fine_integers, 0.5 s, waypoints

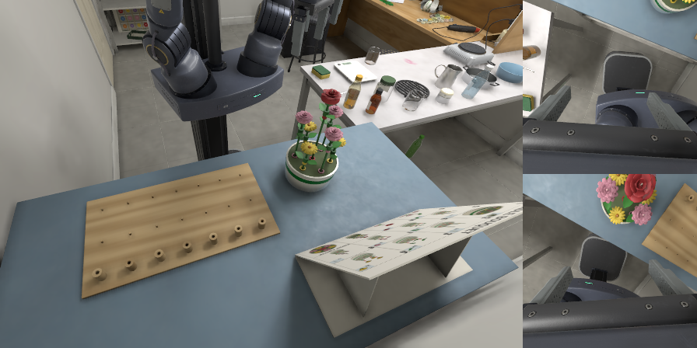R 416 27 373, 0 0 -100, 34 -94 0, 110. L 296 193 351, 0 0 -100, 0 -100 0, 110. Camera 863 -456 632, -49 41 -76, 59 81 6
41644,2723,37343,-30924,-5469,-54,11000,29591,19331,35057,31414,0,-33,11000

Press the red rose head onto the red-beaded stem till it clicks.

40087,3141,37646,-30909,-5452,20,11000,29654,19276,35055,31433,6,-35,11000
